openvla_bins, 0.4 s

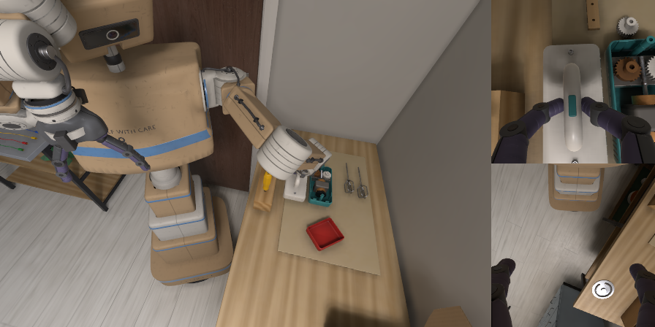R -280 14 447, -3 62 78, 98 -15 15, 126, tips 0 -74 146, 0 74 147. L 225 40 940, 8 20 98, 97 20 -12, 14, tips 0 15 146, 0 -15 146. Base. Camera 838, 3 -62 -78

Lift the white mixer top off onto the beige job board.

128 128 128 128 128 128 255 128 128 128 128 128 128 128 128 129 128 128 128 36 128 142 133 128 108 136 128 128 128
